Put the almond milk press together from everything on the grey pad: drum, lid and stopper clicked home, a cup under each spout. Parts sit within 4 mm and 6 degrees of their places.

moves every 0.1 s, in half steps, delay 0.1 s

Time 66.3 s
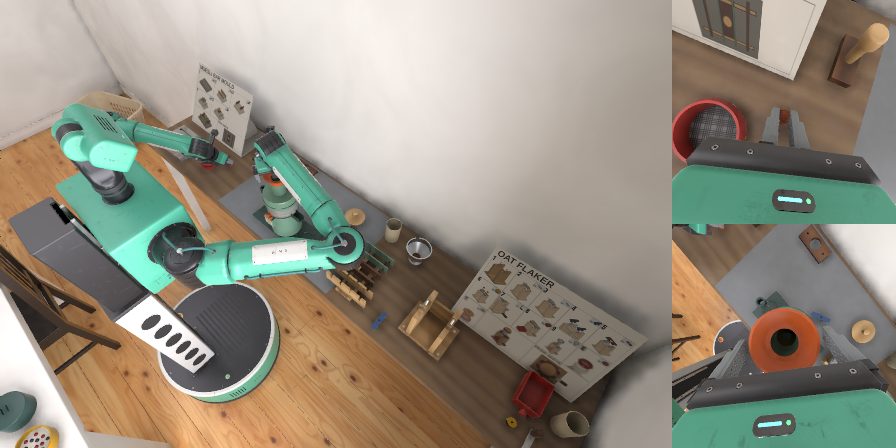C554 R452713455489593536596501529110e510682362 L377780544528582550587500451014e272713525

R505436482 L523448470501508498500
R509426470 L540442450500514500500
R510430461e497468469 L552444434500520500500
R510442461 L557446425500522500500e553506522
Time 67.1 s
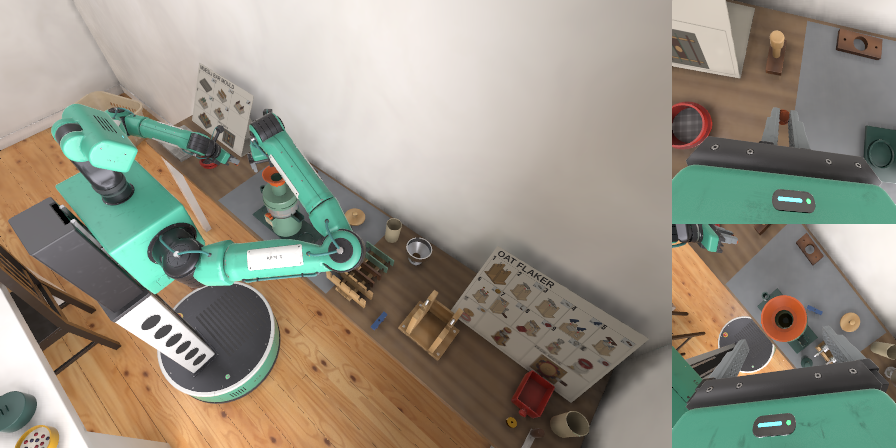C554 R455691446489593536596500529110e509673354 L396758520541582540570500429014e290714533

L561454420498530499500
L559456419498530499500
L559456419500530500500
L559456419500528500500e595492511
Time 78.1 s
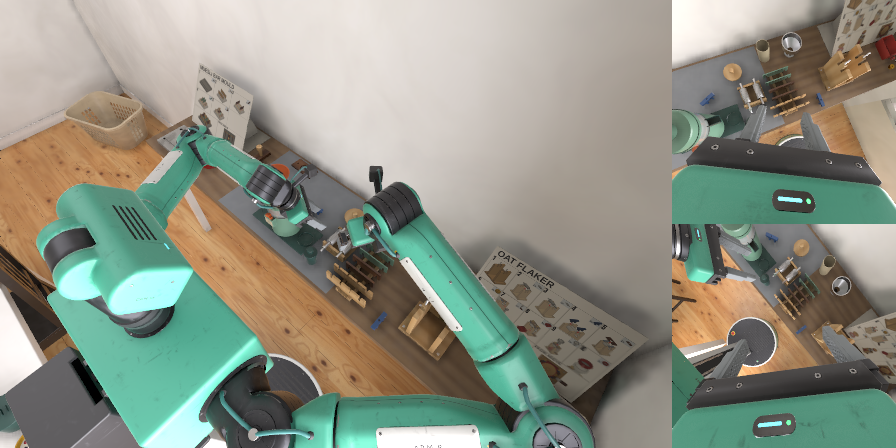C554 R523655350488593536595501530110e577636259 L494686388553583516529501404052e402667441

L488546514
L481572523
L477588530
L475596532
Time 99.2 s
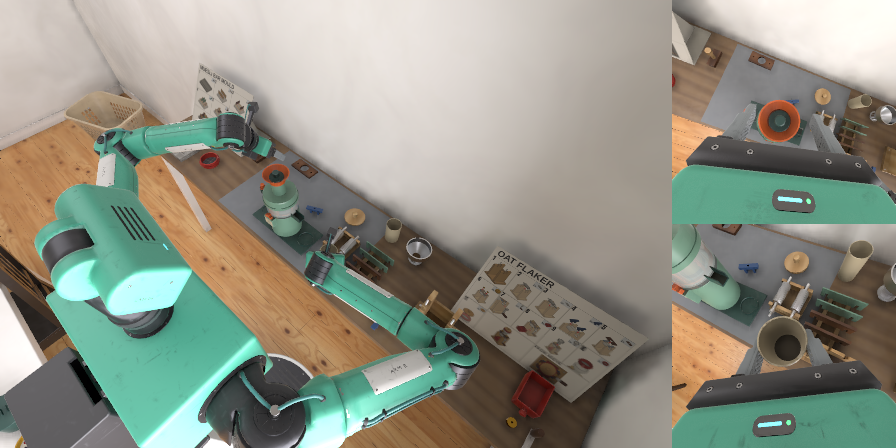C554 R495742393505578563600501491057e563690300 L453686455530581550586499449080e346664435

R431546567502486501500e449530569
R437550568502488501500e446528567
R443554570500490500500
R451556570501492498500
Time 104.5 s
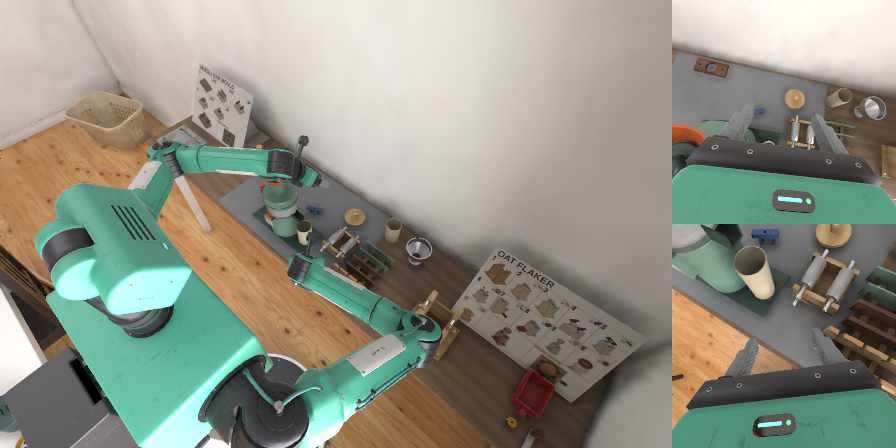C554 R483760392504582557600500493080e556700305 L494713448545576547574498432086e381682439

R533472408493508500500e540482443 L593556482506518495500
R527474419496506499500e534480448 L591556481505518493500
R523478433496504499500 L590558483505518493500
R516484450 L590558483506516495500
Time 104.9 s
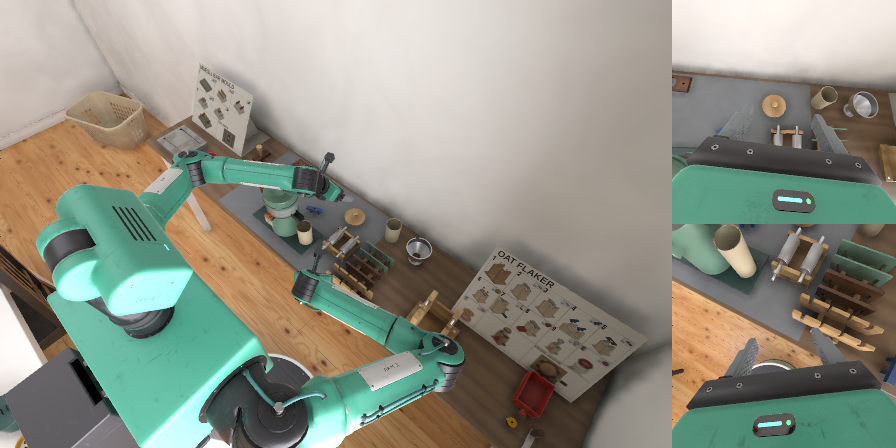C554 R490754374506584554599500489080e563696293 L515726445554573543564498423086e396690436

R510490465 L592558484506516495500
R505494482 L590558483505516493500
L589558484505514493500e575524470
L589556484503512495500
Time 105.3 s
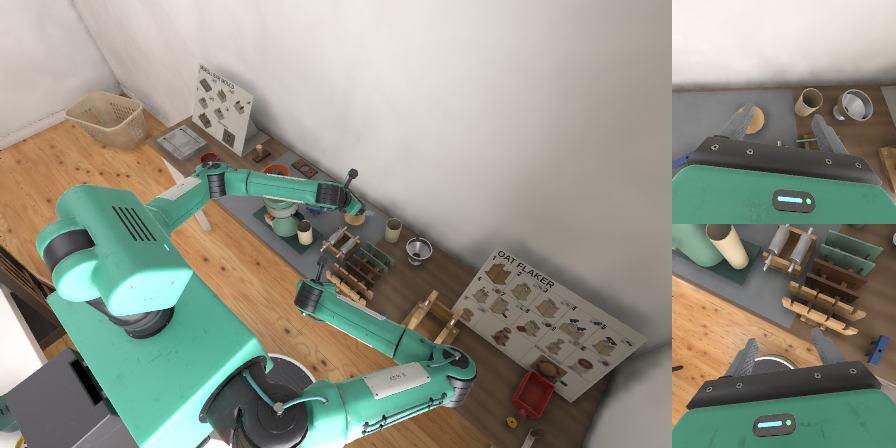C554 R492752368506585553599500488080e565696289 L536739441561569538554499416086e412697430

L586554485505510496500
L576548485502508497500
L564542489502506497500
L546530493
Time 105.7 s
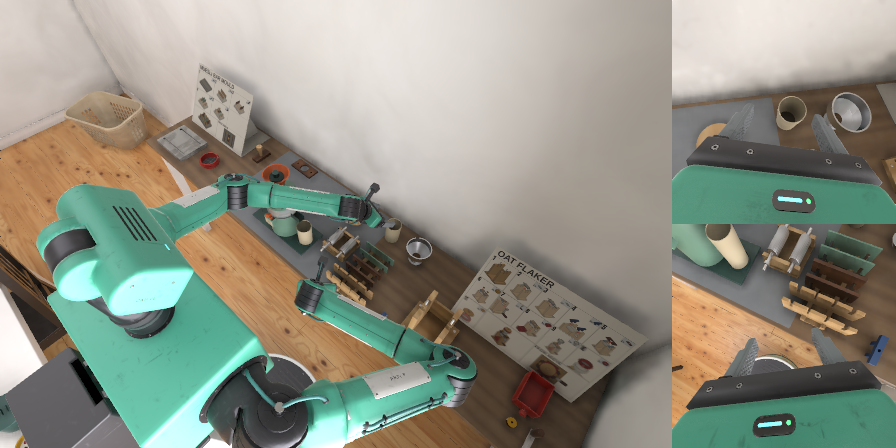C554 R492752368506585553599500488080e565696289 L554751439565567535548499412086e427701422

L531520495
hold
L501500498
hold
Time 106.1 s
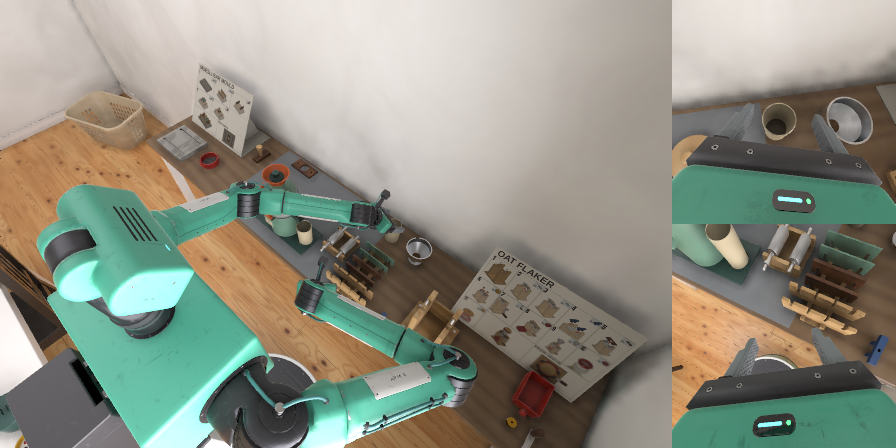C554 R492752368506585553599500488080e565696289 L560755438566567535548500412086e432702419

hold
hold
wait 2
R496500499
hold
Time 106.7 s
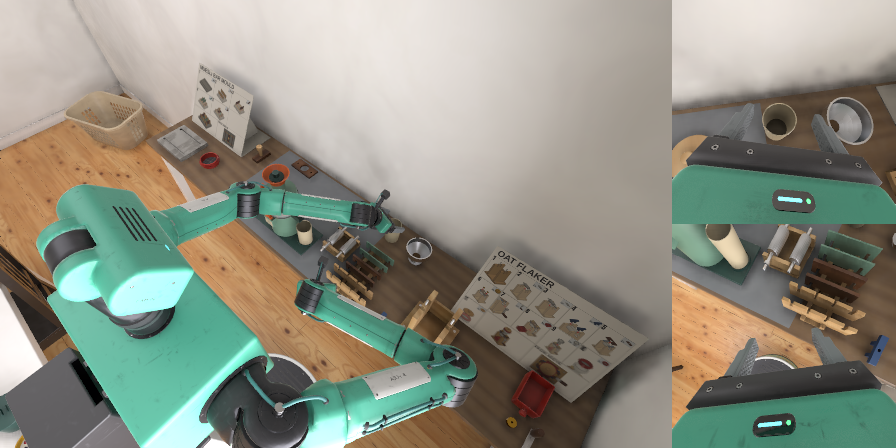C554 R492752368506585553599500488080e565696289 L560756438566566535548500412086e432702419

hold
hold
L505514506
L512534514499500502500
L509550509
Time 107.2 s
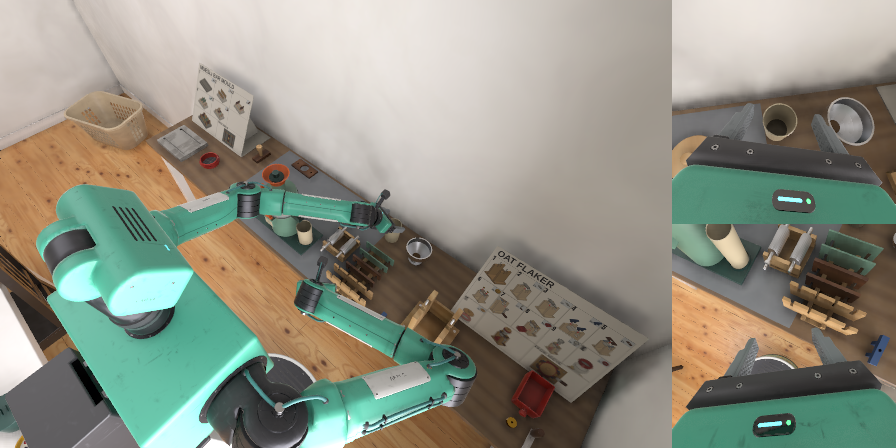C554 R492752368506585553599500488080e565696289 L561758439566567535548500412086e434703417

L502556501
R498498499 L497548498
L497530498
L496514499
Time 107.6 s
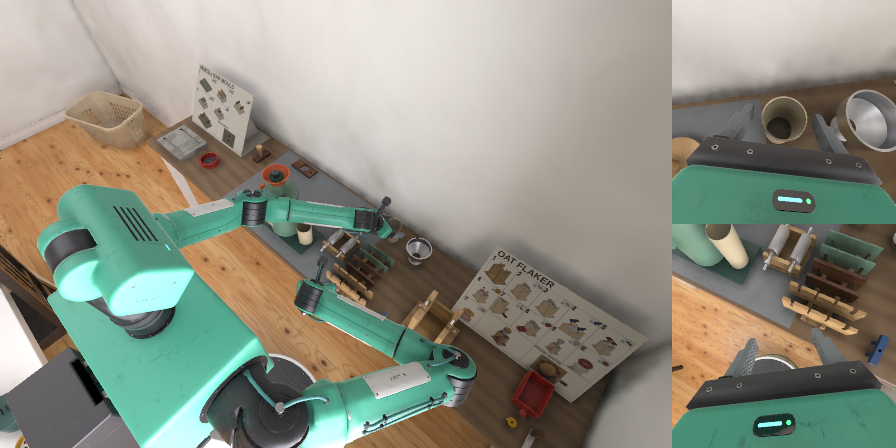C554 R492752368506585553599500488080e565696289 L562769440565567535548499412086e437707412

hold
hold
L498498499500500500460
L498498499500500500460
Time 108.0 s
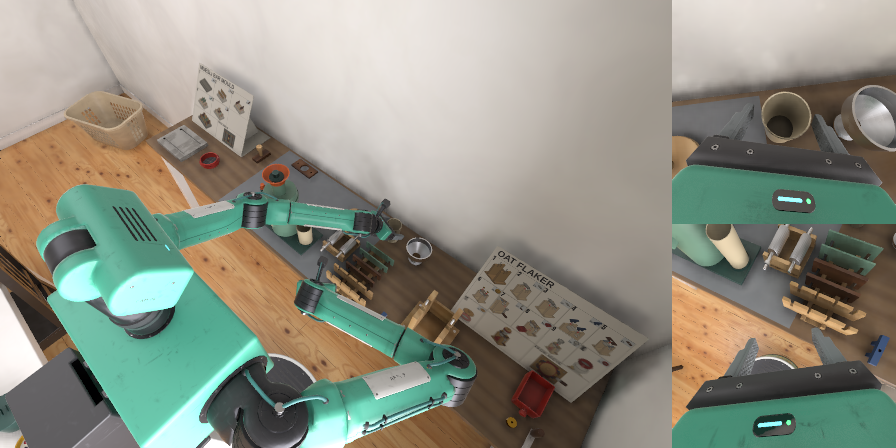C554 R492752368506585553599500488080e565696289 L562771440565567535548499412084e437707412

L497496498500500500460
L497496498500500500460
L498494499500500500490
L498474499500500500490e501486508
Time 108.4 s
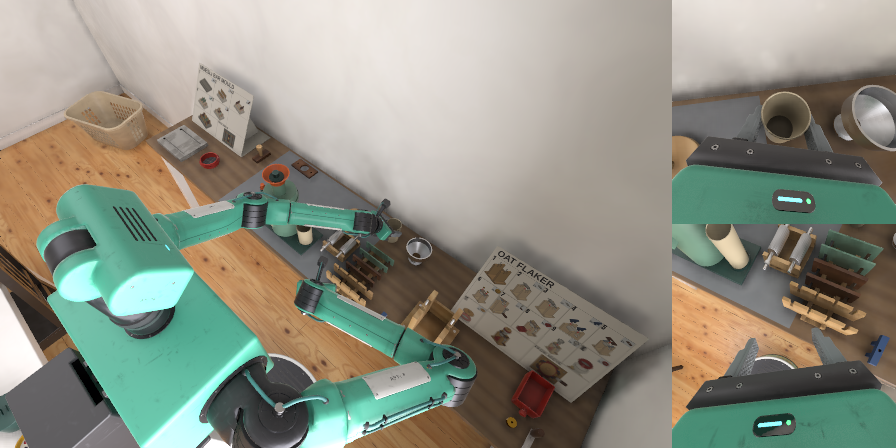C554 R492752368506585553599500488080e565696289 L562771440565567535548500412056e437707412

L497448498500500500490e492474521
L491420496500502500500
L486402492500504500500
L478396487500504500500
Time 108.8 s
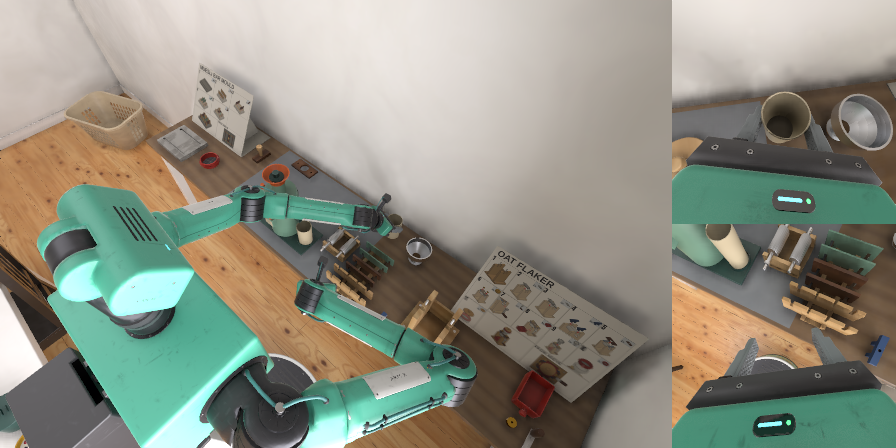C554 R492752368506585553599500488080e565696289 L561758439565567535547500412056e432700419

L468396483498504499500
L458400480498506499500e457460543
L448406476500506500500e451460542
L440412475500506500500e446464538
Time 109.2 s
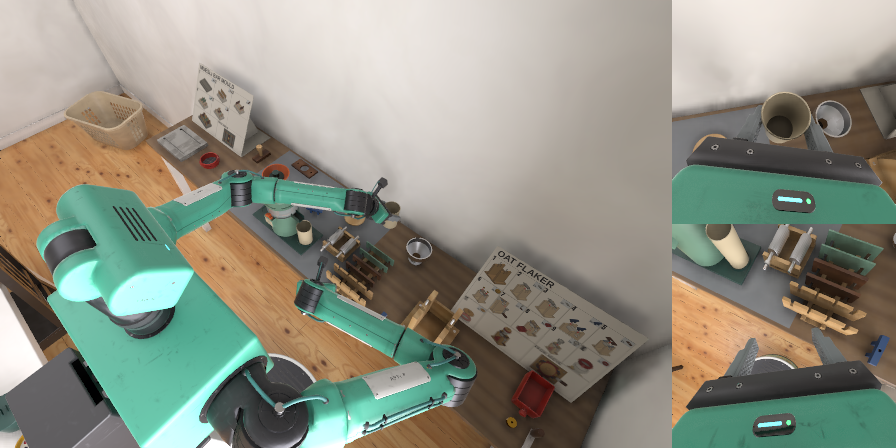C554 R492752368506585553599500488080e565696289 L553736435567567532544499410056e422692429

L431418473500506500500e441470535
L422424475500508500500e435470533
L418432474499508502500e432470531
L414438476499508502500e427470527
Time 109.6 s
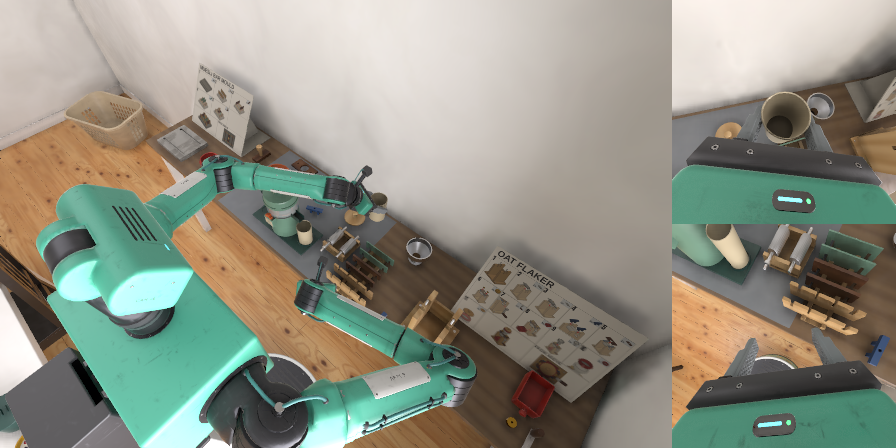C554 R492752368506585553599500488080e565696289 L538719430569567529539499408056e407686436

L408444477500508500500e421474523
L403448481500508500500e413472520
L400454486500508500500e409472514
L398460489499508502500e403472510
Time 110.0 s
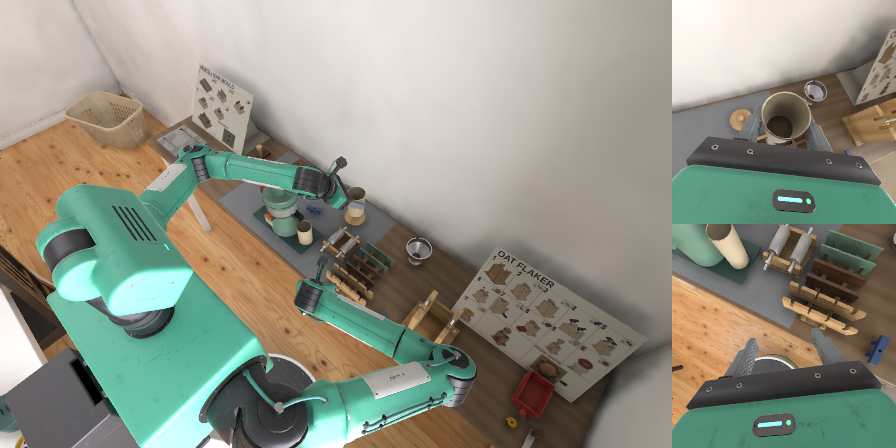C554 R492752368506585553599500488080e565696289 L518707426570567525534500406056e388680440

L397466494499508502500e397472504
L396470498500508500500e390470496
L394474501498508499500
L392480505497508500500
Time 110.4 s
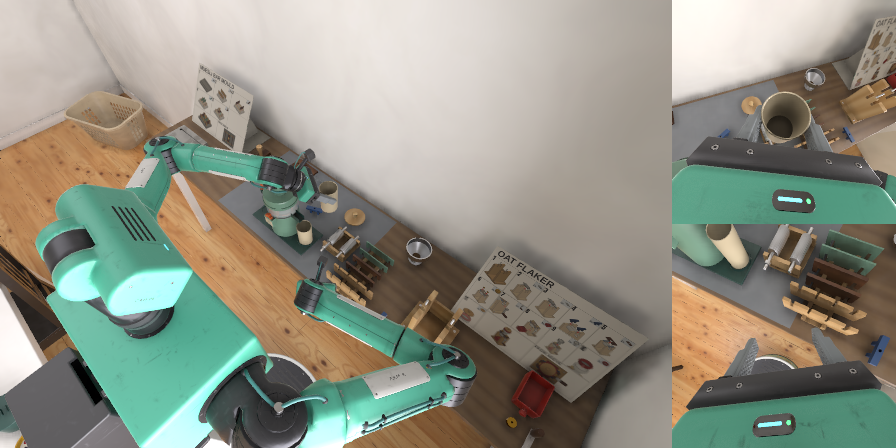C554 R492752368506585553599500488080e565696289 L495700425572567521528500404056e364673439

L393486510499510502500
L392490517500510500500
L393496523500508500500
L397502528500508500500
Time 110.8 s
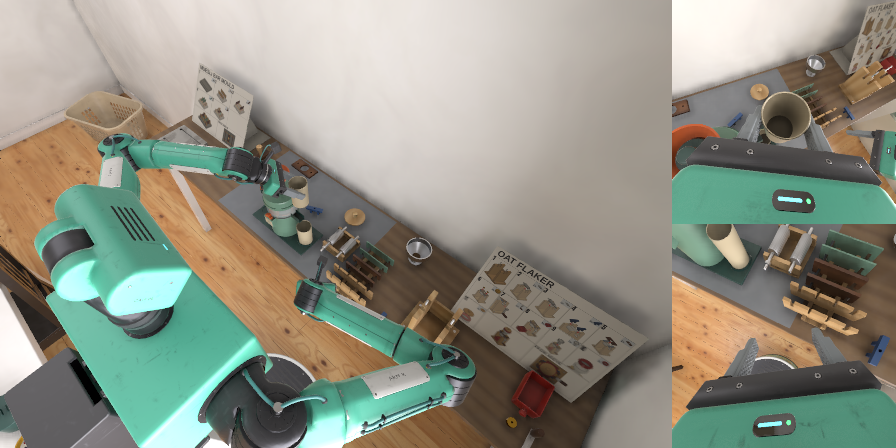C554 R492752368506585553599500488080e565696289 L472698428573567516522499402056e336665430

L399506532500508500500
L402512539500508500500
L404518543500508500500
L409526546500508500500
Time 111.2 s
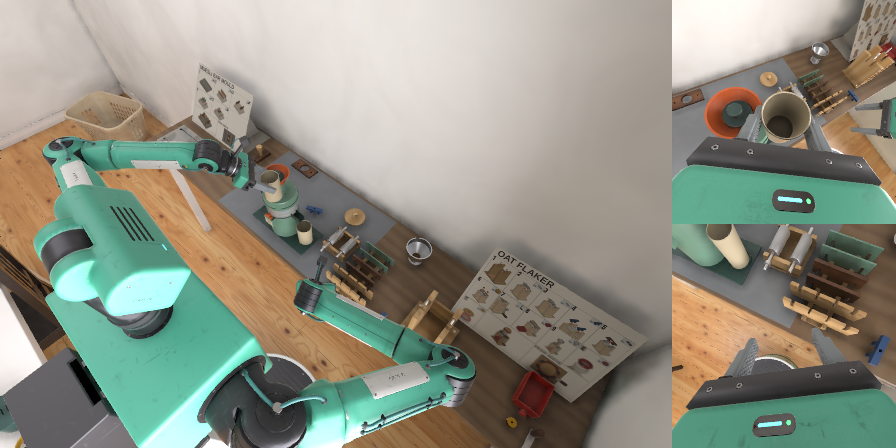C554 R492752368506585553599500488080e565696289 L450700436574567511516499401056e315656414

L416532551500508500500
L420540554500508500500
L427548556502508501500
L435558557502506501500
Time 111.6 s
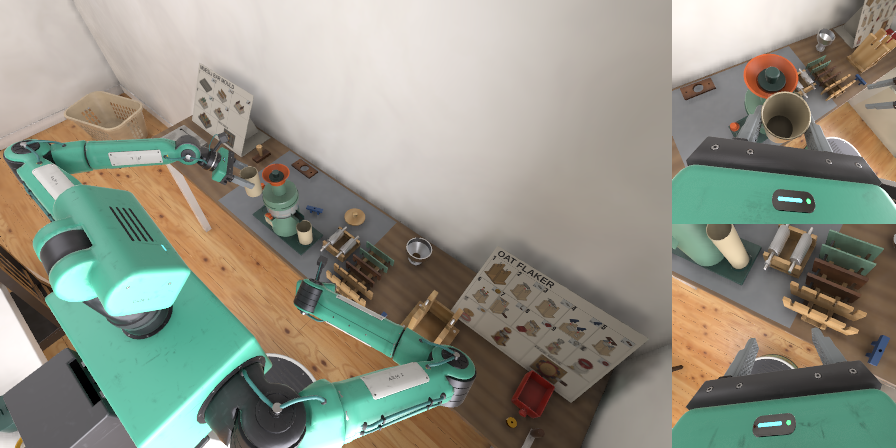C554 R492752368506585553599500488080e565696289 L431708448574566507510499401056e308650406

L444564559500506500500
L455574554500506500500
L464580551502506501500
L475588546502506501500
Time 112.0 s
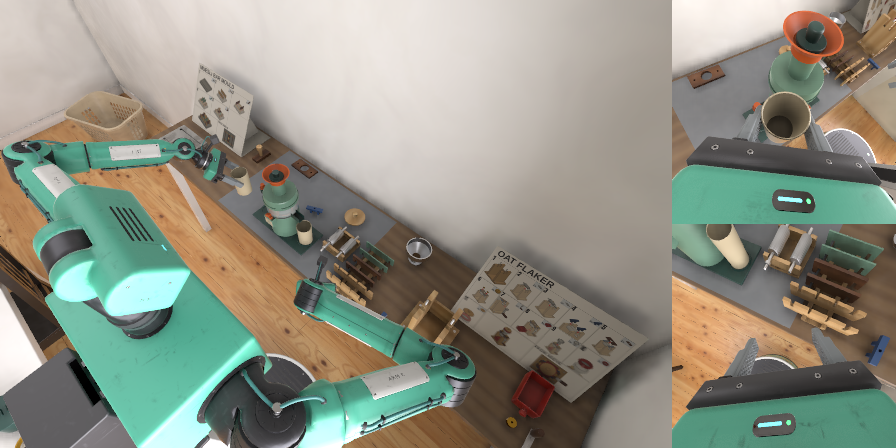C554 R492752368506585553599500488080e565696289 L420724461575566503506499400056e310652409

L482592539502506501500
L493598531502504501500
L501600523502504501500
L510596514e549544542
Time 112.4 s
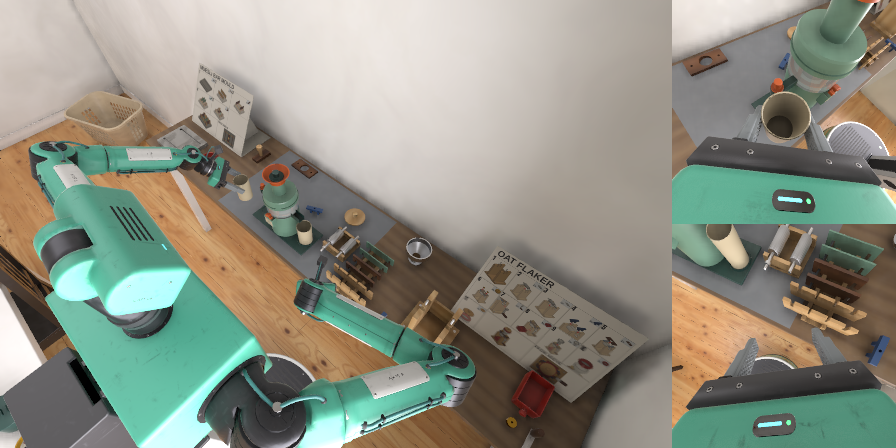C554 R492752368506585553599500488080e565696289 L417745470575567501502499400056e318661417

L514588508
L521562505
L527544500
L546520498
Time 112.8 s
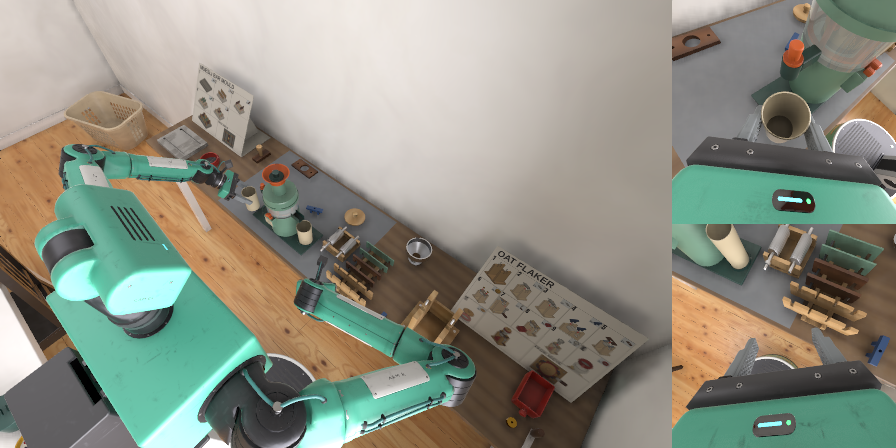C554 R492752368506585553599500488080e565696289 L421763472574567500501499400056e326669423

L561504496
L556496497
L540496499
L520496497
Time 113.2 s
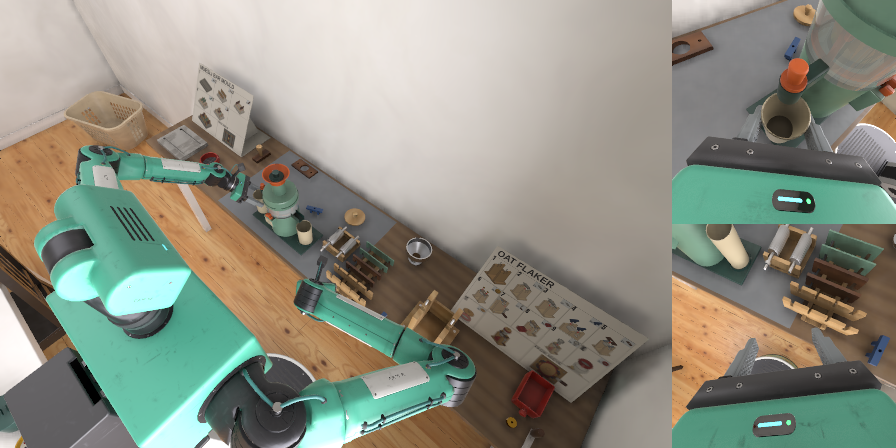C554 R492752368506585553599500488080e565696289 L432765472574567500501499400056e333672426

hold
hold
hold
hold
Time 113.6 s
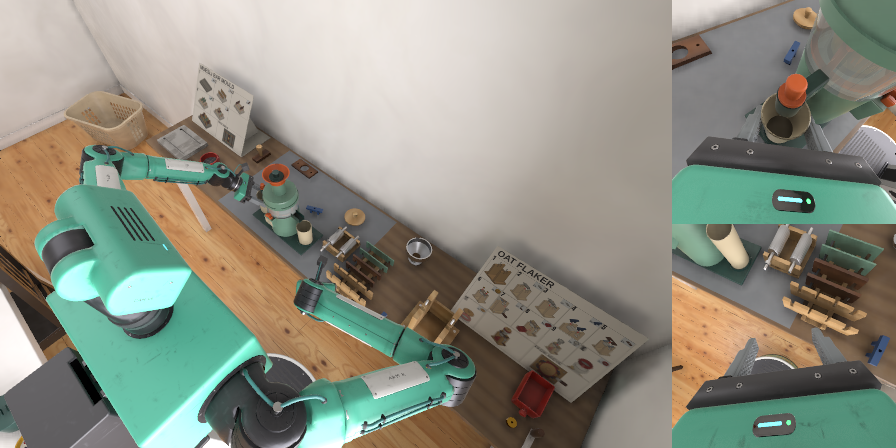C554 R492752368506585553599500488080e565696289 L433765472574567500501500400056e333672427

L502496497
L503496495
hold
hold
hold
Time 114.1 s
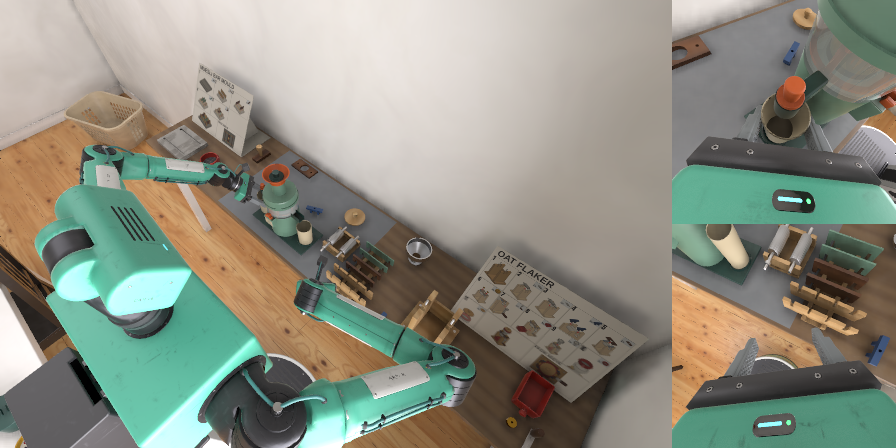C554 R492752368506585553599500488080e565696289 L434764472574567500501500400056e333672427

L502502501
L505504503503500500500
L504506501
L501506498502500501500
L501504498
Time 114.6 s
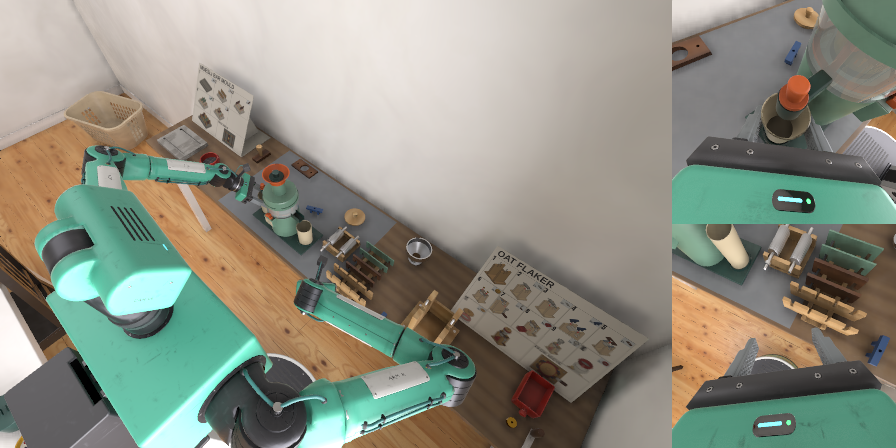C554 R492752368506585553599500488080e565696289 L434766473574567501501501400056e334673427

L501504498
L500506497
L500504497
hold
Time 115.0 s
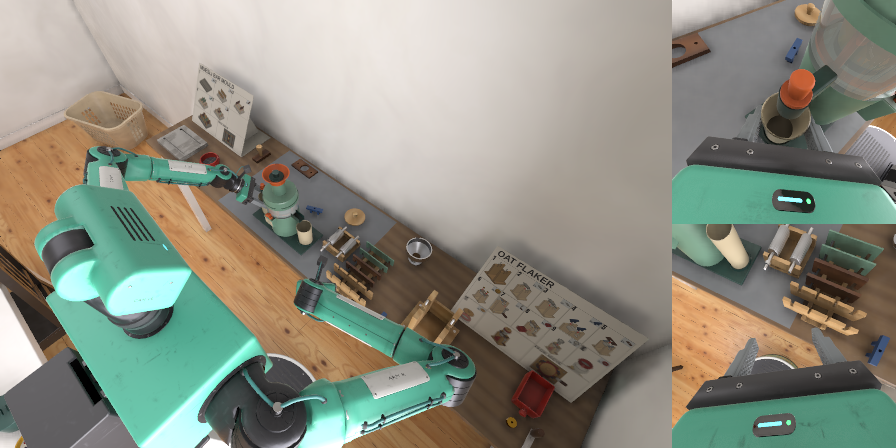C554 R492752368506585553599500488080e565696289 L434768473574567501501501400056e335674427

L500498497
hold
hold
L500498497500500500516
hold
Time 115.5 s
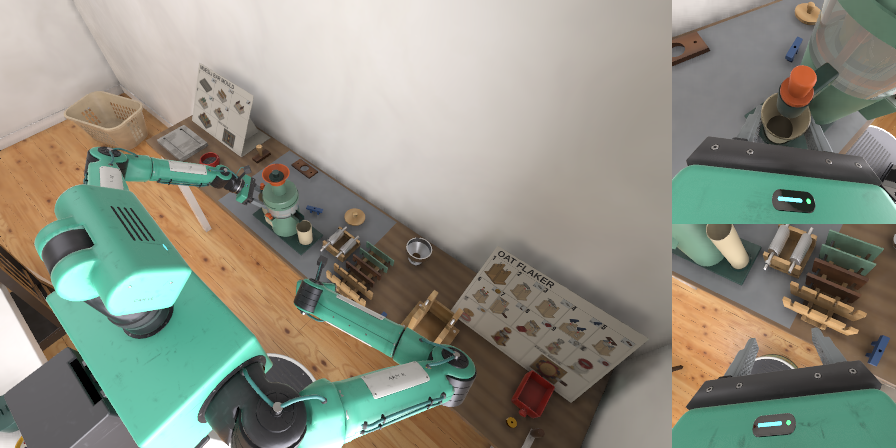C554 R492752368506585553599500488080e565696289 L434768473574567501501501400060e335674427

hold
hold
L497496498
L478492497
L453488497
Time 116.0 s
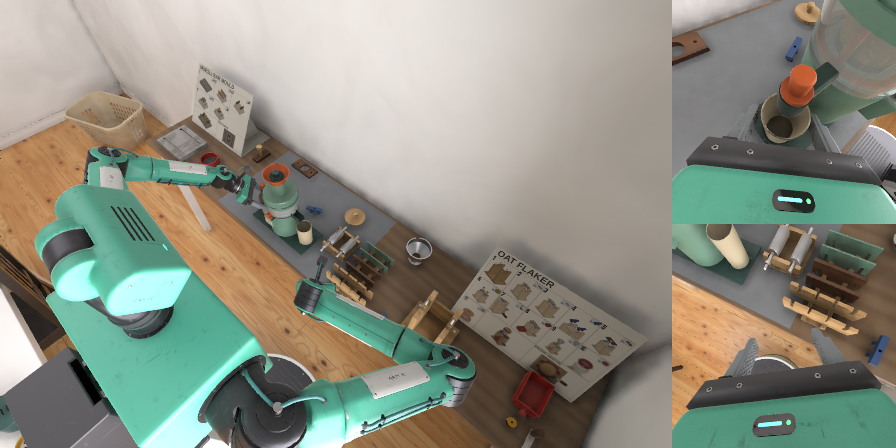C554 R492752368506585553599500488080e565696289 L434768473574567501501501400072e333674427

L426486497
L409486497
L411490498
L425496499500500500508
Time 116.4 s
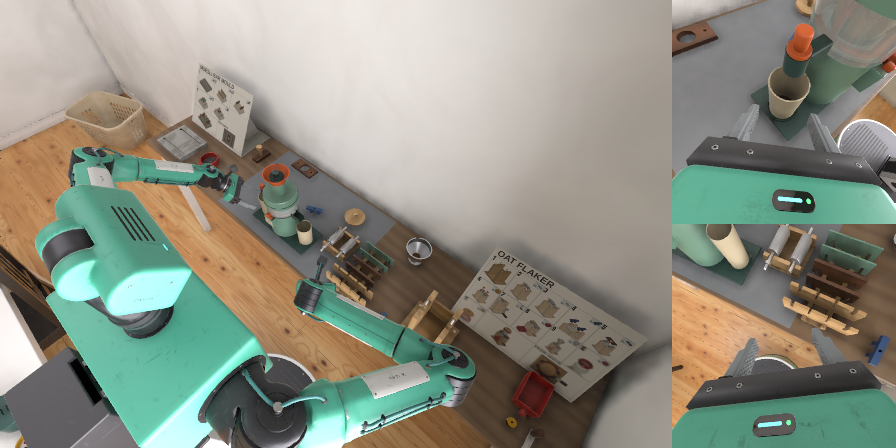C554 R491752368506585553599500488080e565696289 L417766473574567501501501400072e324669421

L445500498
L465500498
L481500496
L494498498
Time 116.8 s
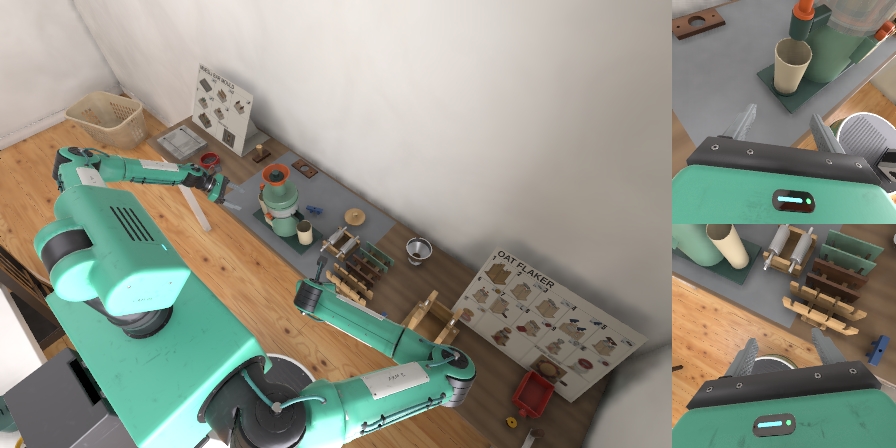C554 R492752368506585553599500488080e565696289 L406766473574567501501501400080e321667419

hold
hold
hold
hold
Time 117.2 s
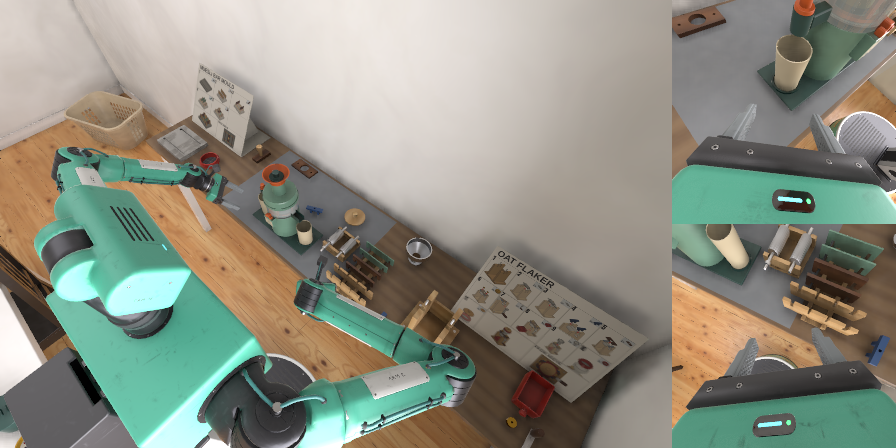C554 R492752368506585553599500488080e565696289 L406766473574567501501501400080e321667419

hold
hold
hold
hold
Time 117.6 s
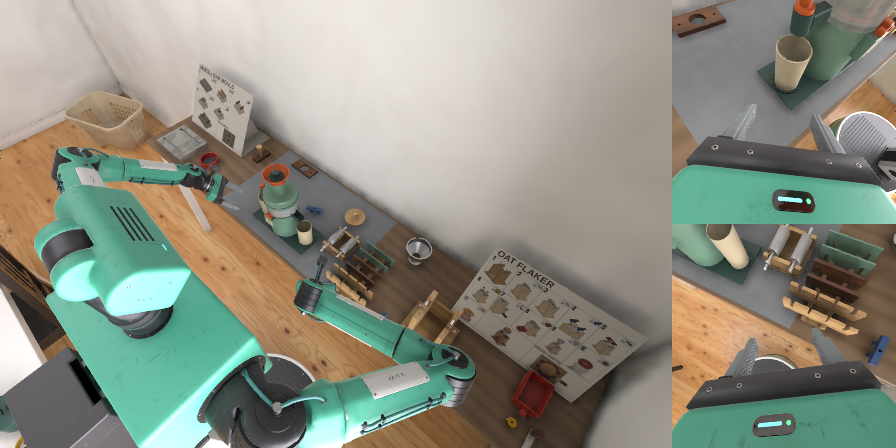C554 R492752368506585553599500488080e565696289 L406766473574567501501501400080e321667419

hold
hold
hold
hold
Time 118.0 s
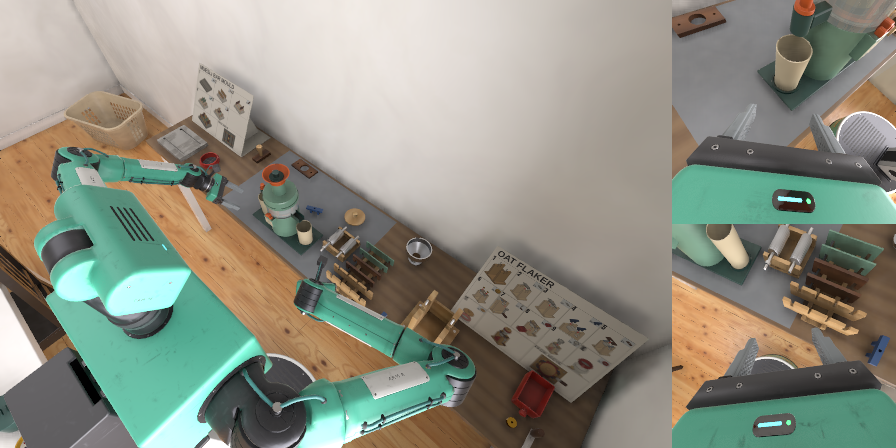C554 R492752368506585553599500488080e565696289 L406766473574567501501501400080e321667419

done
